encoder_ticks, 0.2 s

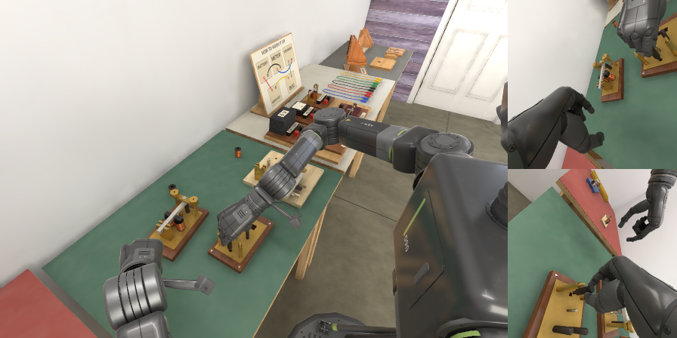R joints 73 41 -85 117 43 -53 18, 462 -50 81, 34 -7 -94, 46 88 11, 1, tips 15 36 124, 16 60 125, 7 45 63, -10 43 56, -22 41 51. L joints 67 40 -56 96 70 -60 -21, 571 130 162, 33 2 -94, -45 88 -14, 25, tips 15 -19 124, 15 -74 125, 6 -44 75, -10 -40 66, -21 -39 60. Torso joints 318. Base. Camera 268 327 713, 23 -71 -66, -95 -32 0
2873,2517,1080,3382,2534,1446,2258,1,15,36,124,16,60,125,7,45,63,-10,43,56,-22,41,51,2806,2509,1409,3136,2842,1366,1810,25,15,-19,124,15,-74,125,6,-44,75,-10,-40,66,-21,-39,60,318,0,0,2048

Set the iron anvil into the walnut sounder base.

2873,2518,1080,3383,2534,1446,2258,0,15,50,119,18,45,120,7,45,63,-10,42,56,-21,41,52,2806,2509,1409,3136,2842,1366,1810,25,15,-19,124,15,-74,125,7,-43,74,-10,-40,66,-21,-39,60,318,0,0,2048
